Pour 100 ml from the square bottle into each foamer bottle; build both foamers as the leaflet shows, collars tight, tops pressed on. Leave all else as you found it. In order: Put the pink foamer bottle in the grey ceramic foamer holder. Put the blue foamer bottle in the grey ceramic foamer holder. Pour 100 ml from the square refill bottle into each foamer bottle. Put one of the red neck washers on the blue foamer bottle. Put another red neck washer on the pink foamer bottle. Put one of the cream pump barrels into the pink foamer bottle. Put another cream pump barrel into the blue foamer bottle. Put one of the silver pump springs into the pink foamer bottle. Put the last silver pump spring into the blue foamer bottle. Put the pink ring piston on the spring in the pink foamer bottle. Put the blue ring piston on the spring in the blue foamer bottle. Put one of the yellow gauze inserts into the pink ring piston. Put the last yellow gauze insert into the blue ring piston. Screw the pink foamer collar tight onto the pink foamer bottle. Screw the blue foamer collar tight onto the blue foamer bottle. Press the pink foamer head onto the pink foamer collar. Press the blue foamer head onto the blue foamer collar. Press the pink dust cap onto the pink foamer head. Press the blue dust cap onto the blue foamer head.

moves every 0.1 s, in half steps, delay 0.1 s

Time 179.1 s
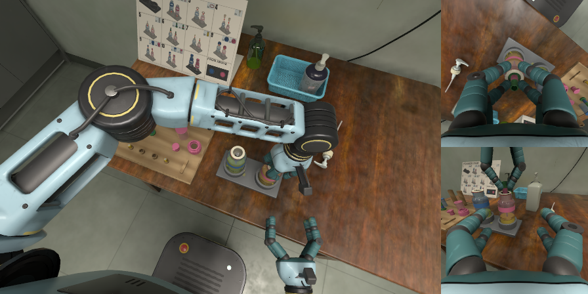C565 R547645263502507600600500498081t518451631i519549631m481549631r481451631e528609141 L541635296500600499401499484009t519513631i519487631m481487631r481513631e465569296

hold
hold
Lt500507500i500493499m500501497r500499497
Li500493500m500500498r500500498
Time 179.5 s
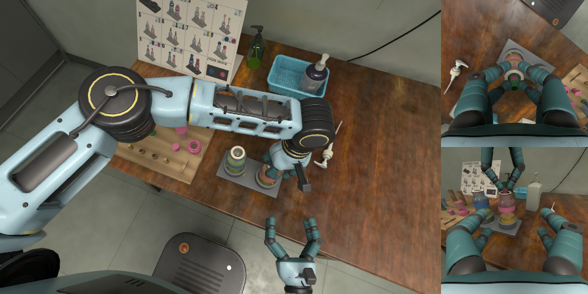C565 R547645263502507600600500498081t518451631i519549631m481549631r481451631e528609141 L541635296500600497401500484009t519513631i519487631m481487631r481513631e465569296

Lm500499498r500501498
Lm500498499r500501499
L498490499i500499500m500498500r500502500
L498468499m500497501r500503501
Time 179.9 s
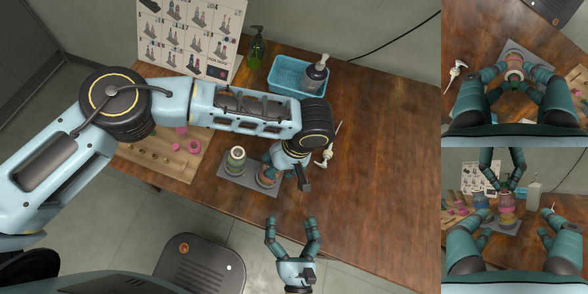C565 R547645263502507600600500498081t518451631i519549631m481549631r481451631e528609141 L540635296500600497401500484022t519520631i519481631m481485629r481515629e465569296

L487448504500502500500m500496502r500504502e489472505
L455446518500506500500m500496502e457464524
L422460532500512500500e424466540
L392488543500516500500e398478550
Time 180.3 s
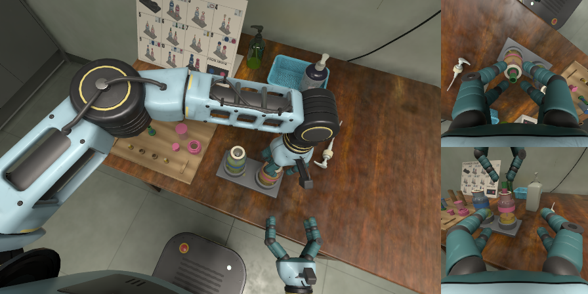C565 R547645263502507600600500498081t518451631i519549631m481549631r481451631e528609141 L537628297500600498401500486023t519520631i519481631m481481631r481519631e458564300

L379512549500518500500t500501500i500499500m500498500r500502500
L373528551501518502500
L371534552501518502500
L371534552501518502500i500499500
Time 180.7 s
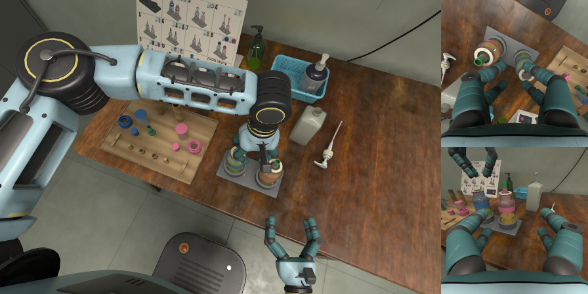C565 R547645263502507600600500498081t518451631i519549631m481549631r481451631e528609141 L517629306501600498400501496024t519521631i519480631m481480631r481520631e439563307

L371534552501518502500e385508514
L371534552499518502500e389508505
L372534554501518502500t500501500i500499500m500499500e388508496
L371534552501518502500e390516489
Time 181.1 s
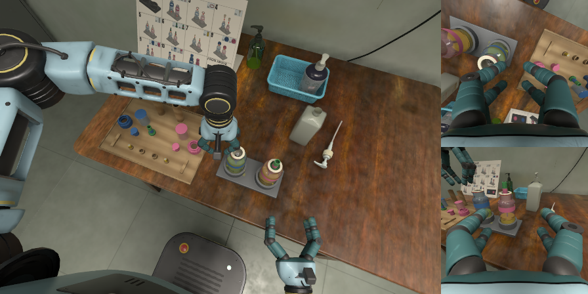C565 R547645263502507600600500498081t518451631i519549631m481549631r481451631e528609141 L496635315500600499400501507025t519521631i519479631m481479631r481521631e418565309

L371532552501518502500e390516481
L373532551501520502500e396516475
L373534551501520502500i500499500r500501500e405516470
L375534550501518502500e412516466
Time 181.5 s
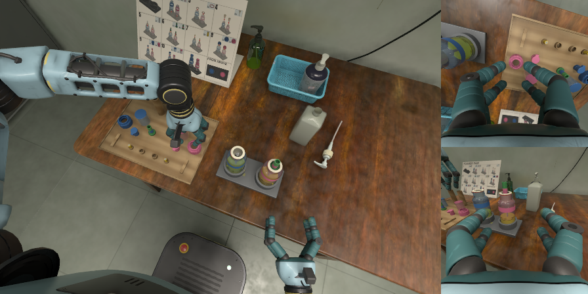C565 R547645263502507600600500498081t518451631i519549631m481549631r481451631e528609141 L474641324500600499402501518027t519522631i519479631m481478631r481521631e400568305

L374534553501518502500t500501500m500499500e415516461
L374532553501518502500r500501500e423514459
L377534550502518501500
L390540544502516501500
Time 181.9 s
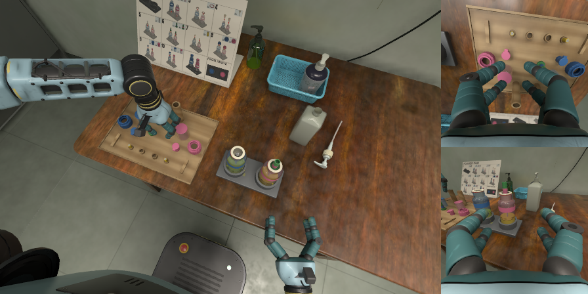C565 R547645263502507600600500498081t518451631i519549631m481549631r481451631e528609141 L453647333500600499404501529028t519522631i519478631m481478631r481522631e386571298

L410548536502512501500
L444552521501508502500
L472550511
L492532502
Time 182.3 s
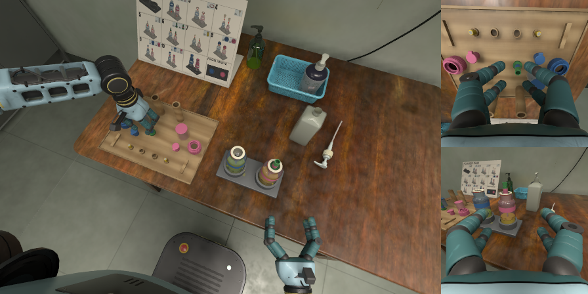C565 R546645263502507600600500498081t518451631i519549631m481549631r481451631e528609141 L438655338500600499407500536028t519523631i519478631m481478631r481522631e382574295

hold
hold
hold
hold
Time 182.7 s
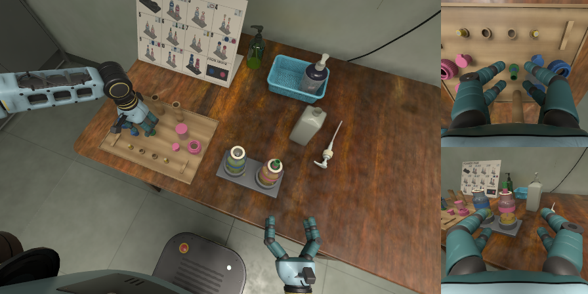C565 R547645263502507600600500498081t518451631i519549631m481549631r481451631e528609141 L438658339500600499407500536028t519523631i519478631m481478631r481522631e382575295

hold
hold
hold
hold
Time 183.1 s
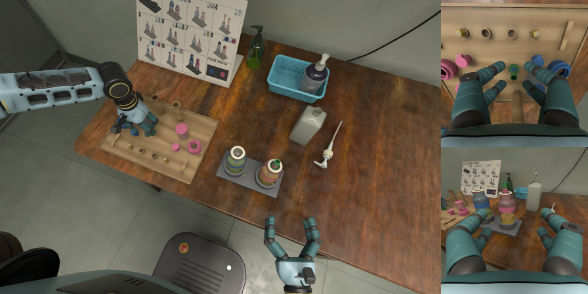C565 R546645263502507600600500498081t518451631i519549631m481549631r481451631e528609141 L438658339500600500407500536028t519523631i519478631m481478631r481522631e382575295

L501500498
L503500497
hold
hold
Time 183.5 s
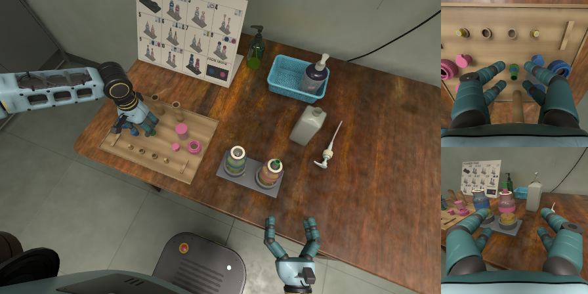C565 R546645263502507600600500498081t518451631i519549631m481549631r481451631e528609141 L438658339500600500407500536028t519523631i519478631m481478631r481522631e383575295

hold
L501512498t500499500i500501500m500501500r500499500
L501528498t500497499i500506498m500504499r500496499
L501538498t500498500i500502500m500502500r500498500
